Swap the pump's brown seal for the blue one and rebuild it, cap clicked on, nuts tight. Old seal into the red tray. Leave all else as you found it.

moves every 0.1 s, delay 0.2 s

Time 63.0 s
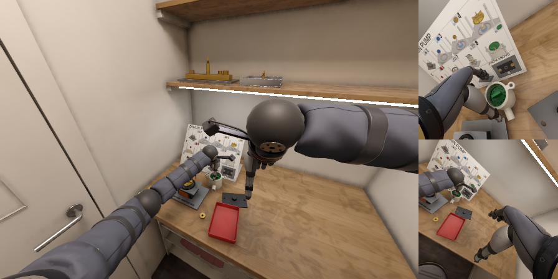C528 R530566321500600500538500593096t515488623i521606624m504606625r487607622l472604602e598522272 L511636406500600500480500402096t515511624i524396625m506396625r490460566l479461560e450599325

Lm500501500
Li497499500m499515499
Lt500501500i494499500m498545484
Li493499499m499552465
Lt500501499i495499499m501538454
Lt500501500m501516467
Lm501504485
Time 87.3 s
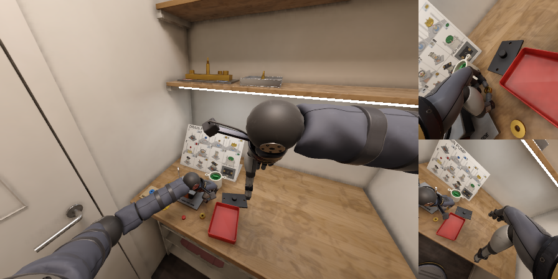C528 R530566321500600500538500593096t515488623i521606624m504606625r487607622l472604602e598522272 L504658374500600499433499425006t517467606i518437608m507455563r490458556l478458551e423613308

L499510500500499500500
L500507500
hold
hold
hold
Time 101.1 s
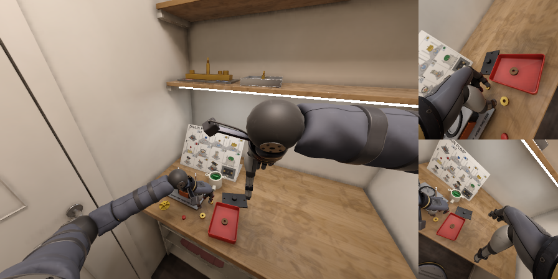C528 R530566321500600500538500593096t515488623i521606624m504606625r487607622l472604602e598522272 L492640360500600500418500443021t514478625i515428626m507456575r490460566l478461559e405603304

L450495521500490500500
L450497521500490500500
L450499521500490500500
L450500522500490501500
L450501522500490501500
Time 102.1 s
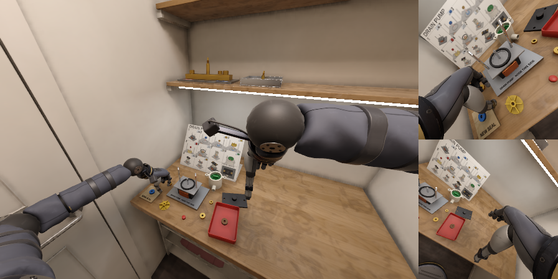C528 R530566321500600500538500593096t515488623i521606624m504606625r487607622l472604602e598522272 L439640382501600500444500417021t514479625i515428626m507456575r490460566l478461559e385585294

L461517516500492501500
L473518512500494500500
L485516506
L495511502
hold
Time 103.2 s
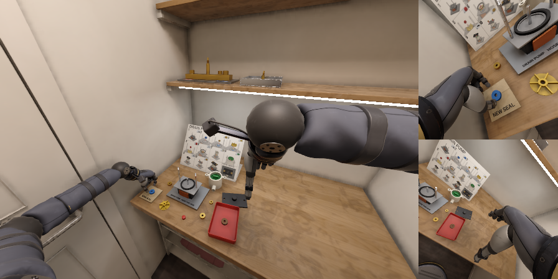C528 R530566321500600500538500593096t515488623i521606624m504606625r487607622l472604602e598522272 L420650390500600500455500411021t514479625i515428626m507456575r490460566l478461559e387589294

L500517499
L500515499
L500508500
L500503500
hold
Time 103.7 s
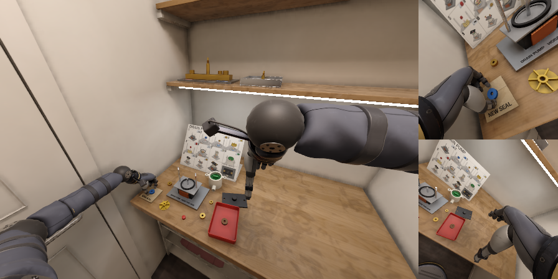C528 R530566321500600500538500593096t515488623i521606624m504606625r487607622l472604602e598522272 L420656390501600500455500411021t514479625i515429626m507456575r490460566l478461559e388592294

Li499499500
Lt501494500i500504500
Li500505500
Lt501493500i500506500
Lt500494500i500506500
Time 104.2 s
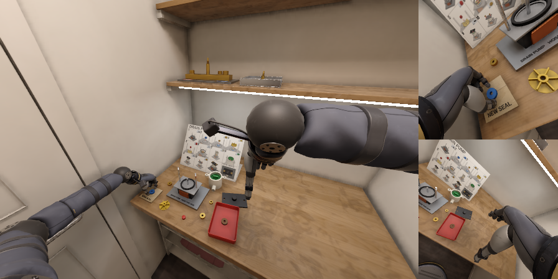C528 R530566321500600500538500593096t515488623i521606624m504606625r487607622l472604602e598522272 L420656390500600500455500411017t515475625i515430626m507456575r490460566l478461559e388592294

L500502499t500498499i500503499
Lt500494498i501507498m500500498r500500499l500500499
Lt500493498i501509498m500500497r500500497l501500497
Lm500500497
Lm500500497r500500497l501499497
Lt501493498m500500497r500500497
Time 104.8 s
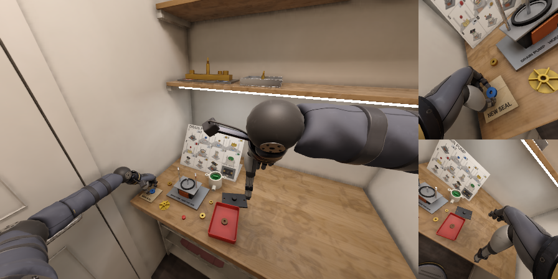C528 R530566321500600500538500593096t515488623i521606624m504606625r487607622l472604602e598522272 L420656390501600500455500411013t515473624i515433626m507456572r490460564l479461558e388592294

L500501499m500500497l500500498
L500500499m500500497r500500497l500500498
L500497499
L500493499t500493499m500500497r500499498l500499498
L500489500
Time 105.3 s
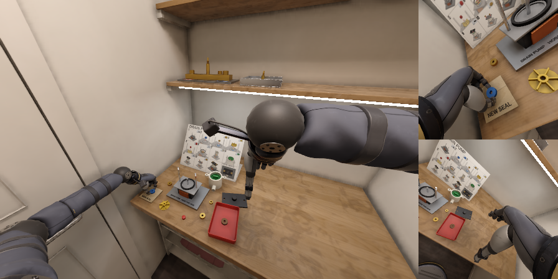C528 R530566321500600500538500593096t515488623i521606624m504606625r487607622l472604602e598522272 L420656390500600500455500411013t515473624i515433626m507456568r490460560l479460554e388592294

L500490500
L501489500m500499499r500499499
L507483495500502500500
L514475490500505500500
L523470485500509500500e490479498
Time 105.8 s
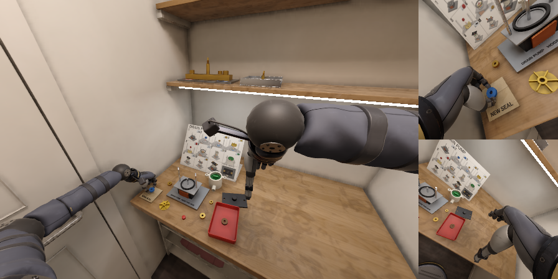C528 R530566321500600500538500593096t515488623i521606624m504606625r487607622l472604602e598522272 L421651390500600500454500411014t515473624i515433626m507455565r490459558l478459552e386588294

L531468483500512500500
L536469483500514500500
L538471486500515500500
L540473491500515500500
L542475496499516500500
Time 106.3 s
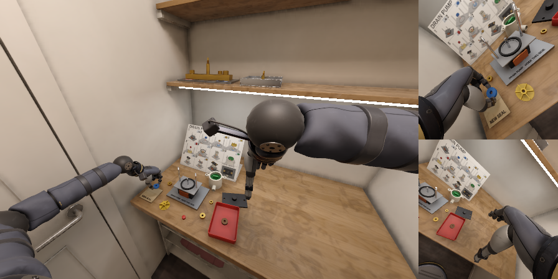C528 R530566321500600500538500593096t515488623i521606624m504606625r487607622l472604602e598522272 L437634381500600501436500423014t515473624i515433626m507455564r490459558l478459552e383581294

L543477502499517499500
L544480507500517499500
L544486513500517500500
L543492518500516500500
L536502519500513500500
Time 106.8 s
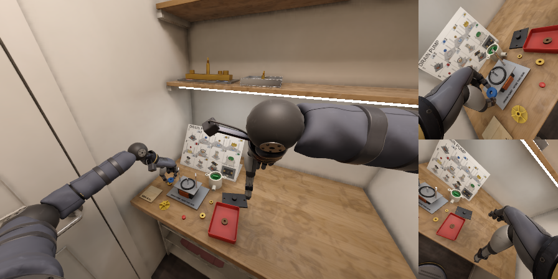C528 R530566321500600500538500593096t515488623i521606624m504606625r487607622l472604602e598522272 L458623382500600500417500444014t515473624i515433626m507455564r490459558l478459552e397590307

L526511516500510500500
L514514509500506500500
L505512503
L501507500
hold
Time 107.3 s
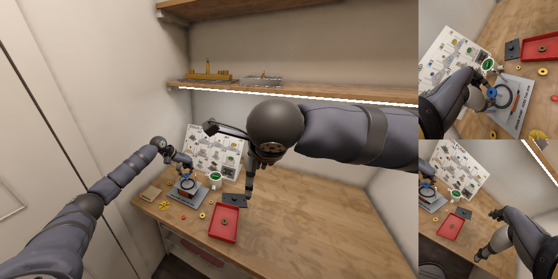C528 R530566321500600500538500593096t515488623i521606624m504606625r487607622l472604602e598522272 L472626389500600499408499460014t515473624i515433626m507455564r490459558l478459552e411594316

L500500500
hold
hold
L499503500
L500507500
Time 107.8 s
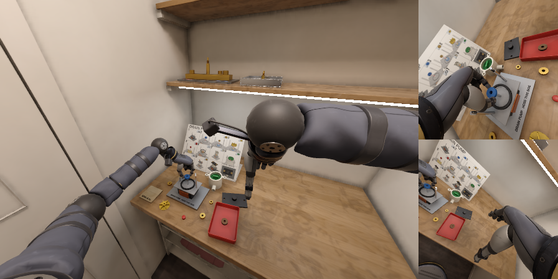C528 R530566321500600500538500593096t515488623i521606624m504606625r487607622l472604602e598522272 L472627390500600500408500460014t515473624i515433626m507455564r490459558l478459552e411594316

L500510500
L500511500
L500516500
L500523500
L500523500
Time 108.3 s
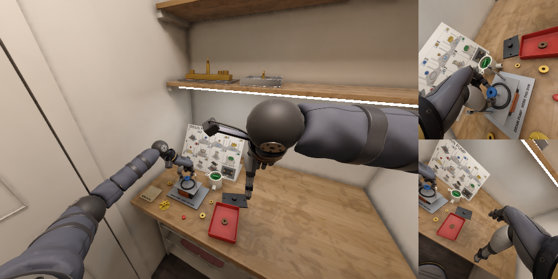C528 R530566321500600500538500593096t515488623i521606624m504606625r487607622l472604602e598522272 L472632390500600500408500460014t515473624i515433626m507455564r490459558l478459552e411596315

L500519500
L500511500
hold
hold
hold
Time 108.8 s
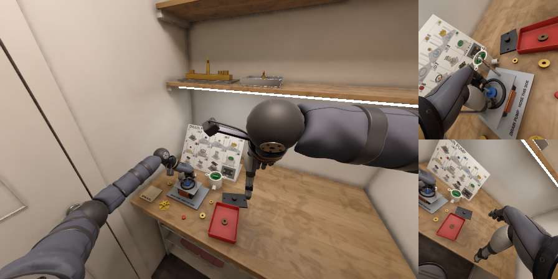C528 R530566321500600500538500593096t515488623i521606624m504606625r487607622l472604602e598522272 L472641390500600500408500460014t515473625i515433626m507455564r490459558l478459552e412599314

Lt500494499i501505499r500499500
Lt500498500i500502500
Lt500501500i500499500r500501500
Lt500502500i500498500r500501500
Lt500503500i500496500
Lt500503500
hold
Lt500503500i500497500
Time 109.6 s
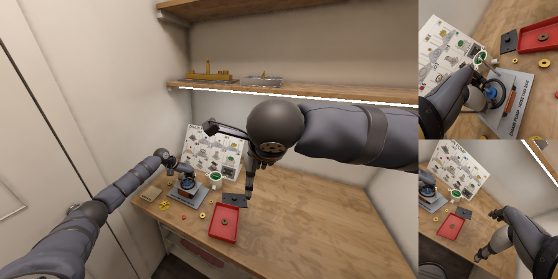C528 R530566321500600500538500593096t515488623i521606624m504606625r487607622l472604602e598522272 L472641390500600500408500460017t515475625i515431626m507455565r490459558l478459552e412599314

Li500497500
Lt500504500i500497500
L500499500
L500492500t500504500
L500483500t500504500
L500471500t500501500i500501500m500500502r500500501l500500501
L500464499t500498500i500502500m500501505r500502503l501502503
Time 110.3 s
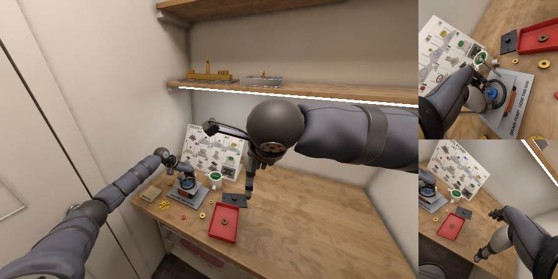C528 R530566321500600500538500593096t515488623i521606624m504606625r487607622l472604602e598522272 L472637390500600500408500460023t515479624i515427625m507455565r490459558l478459552e412598314

L500469499m500501507r500501506
L500480500l501502503
L500491500m499500504l500500502
Lr500500502l500500502
L500500500m500500502r500500502
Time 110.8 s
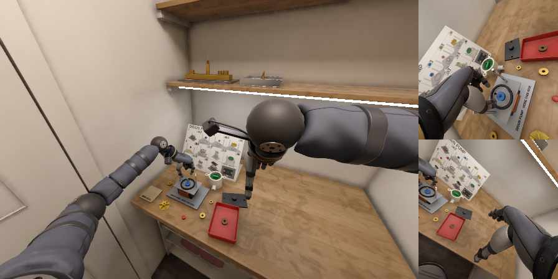C528 R530566321500600500538500593096t515488623i521606624m504606625r487607622l472604602e598522272 L472625390500600500408500460020t515477624i515429625m507456572r490460564l479462556e411593316

Ll500500502
Lm500500501
Lt500503501i500495501
Lt499514502i499484502
Lt500526501i500473500
Lt500529498i500473497
Lt501520496i501483496
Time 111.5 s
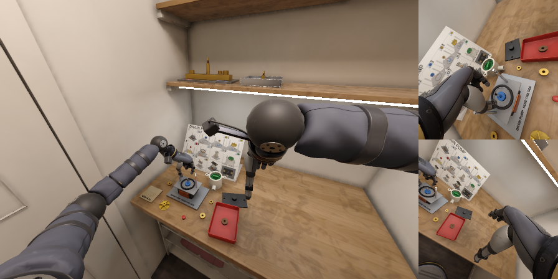C528 R530566321500600500538500593096t515488623i521606624m504606625r487607622l472604602e598522272 L472625390500600500408500460035t514486626i514417628m506456574r490460566l479461559e411593316

Ll500500501
hold
hold
L503493498500499500500t500495501i500502500
L509486495500497500500t500485501i500511500
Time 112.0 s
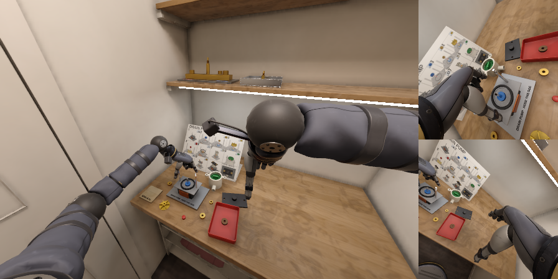C528 R530566321500600500538500593096t515488623i521606624m504606625r487607622l472604602e598522272 L472625390500600500408500460069t515511623i515398625m506456574r490460566l479461560e411593316

L522481489500491500500t500483497i500510500
L535482482500486500500t500486492i500507498
L544492478500483500500t501487484i500510487
L546506477500482500500t501489486i501512482
L542524480500483500500t501488491i501509485
